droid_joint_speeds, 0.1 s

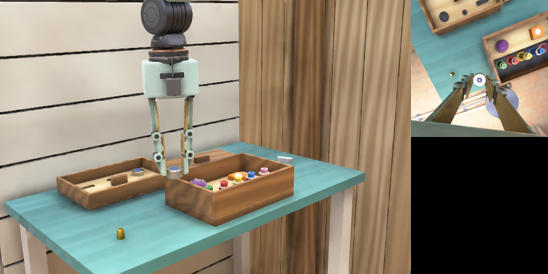R joints 43 36 116 0 29 35, 527 -456 158, -1 1 -100, -98 -21 1, 38. Torso joints 178. Base. Camera 442 604 484, 1 -97 -24, -100 0 -2

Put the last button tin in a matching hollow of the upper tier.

[-0.04, 0.25, -0.59, -0.04, 0.36, -0.28, 0.84, 0.000, 0.000, 0.000, 0.00]
